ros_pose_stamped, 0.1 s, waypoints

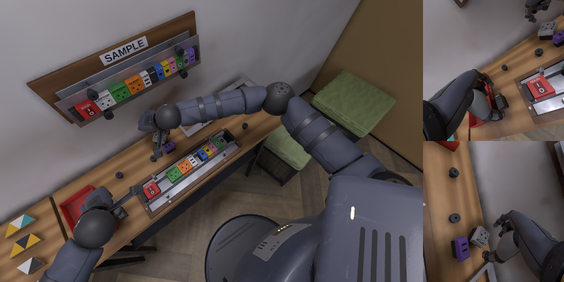R 627 104 80, 24 -24 -94, 69 72 0, 44, tips 15 7 124, 15 87 125, 6 43 74, -10 40 66, -21 39 59. L 444 323 92, 0 1 -100, -98 -22 0, 44, tips 15 -6 124, 15 -87 125, 6 -43 74, -10 -41 66, -22 -39 59. Base. Camera 181 132 711, 41 -25 -88, -54 -84 -2
right_pose: {position: {x: 0.6267, y: 0.1043, z: 0.0805}, orientation: {x: 0.368, y: 0.914, z: -0.067, w: 0.159}}
right_gripper: {position: 0.0437}
right_thumb: {thumb_x: 0.0148, thumb_y: 0.0065, thumb_z: 0.1239}
right_index: {index_x: 0.0147, index_y: 0.0870, index_z: 0.1249}
right_middle: {middle_x: 0.0064, middle_y: 0.0434, middle_z: 0.0742}
right_ring: {ring_x: -0.0101, ring_y: 0.0400, ring_z: 0.0659}
right_little: {little_x: -0.0212, little_y: 0.0392, little_z: 0.0594}
left_pose: {position: {x: 0.4441, y: 0.3231, z: 0.0925}, orientation: {x: -0.780, y: 0.626, z: 0.004, w: 0.002}}
left_gripper: {position: 0.0441}
left_thumb: {thumb_x: 0.0147, thumb_y: -0.0061, thumb_z: 0.1241}
left_index: {index_x: 0.0149, index_y: -0.0870, index_z: 0.1251}
left_middle: {middle_x: 0.0064, middle_y: -0.0433, middle_z: 0.0742}
left_ring: {ring_x: -0.0099, ring_y: -0.0407, ring_z: 0.0658}
left_little: {little_x: -0.0216, little_y: -0.0388, little_z: 0.0594}
base: {forward: 0.0000, left: 0.0000, turn_left: 0.000}

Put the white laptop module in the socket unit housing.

right_pose: {position: {x: 0.6274, y: 0.1041, z: 0.0741}, orientation: {x: 0.370, y: 0.913, z: -0.062, w: 0.160}}
right_gripper: {position: 0.0439}
right_thumb: {thumb_x: 0.0139, thumb_y: 0.0058, thumb_z: 0.1239}
right_index: {index_x: 0.0148, index_y: 0.0878, index_z: 0.1250}
right_middle: {middle_x: 0.0057, middle_y: 0.0435, middle_z: 0.0742}
right_ring: {ring_x: -0.0102, ring_y: 0.0409, ring_z: 0.0659}
right_little: {little_x: -0.0215, little_y: 0.0392, little_z: 0.0587}
left_pose: {position: {x: 0.4435, y: 0.3390, z: 0.0740}, orientation: {x: -0.781, y: 0.624, z: 0.004, w: 0.003}}
left_gripper: {position: 0.0443}
left_thumb: {thumb_x: 0.0142, thumb_y: -0.0057, thumb_z: 0.1241}
left_index: {index_x: 0.0151, index_y: -0.0867, index_z: 0.1250}
left_middle: {middle_x: 0.0057, middle_y: -0.0437, middle_z: 0.0740}
left_ring: {ring_x: -0.0099, ring_y: -0.0407, ring_z: 0.0654}
left_little: {little_x: -0.0217, little_y: -0.0399, little_z: 0.0580}
